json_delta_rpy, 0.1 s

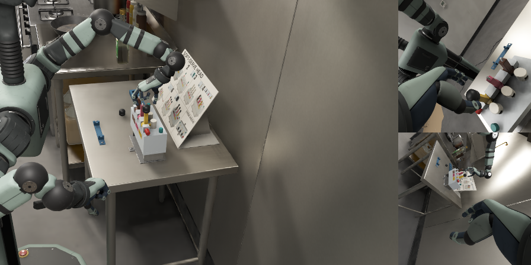R 342 -384 1117, 34 17 -93, 30 91 28, 28, tips 13 11 104, 13 67 106, 5 37 62, -8 34 55. L 464 180 1104, 0 1 -100, 100 9 0, 54, tips 14 -7 104, 19 -74 105, 5 -72 105, -8 -35 53. Base. Camera 434 -1265 1954, 14 82 -56, 99 -10 10

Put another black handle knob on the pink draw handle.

{"right": {"grip": 0.36}, "left": {"position": {"x": -4.5, "y": 14.6, "z": -0.2}, "rotation": {"roll": 0.1, "pitch": 0.0, "yaw": 5.9}, "grip": 0.69, "index": {"index_x": -0.9, "index_y": 1.2, "index_z": 0.0}}}
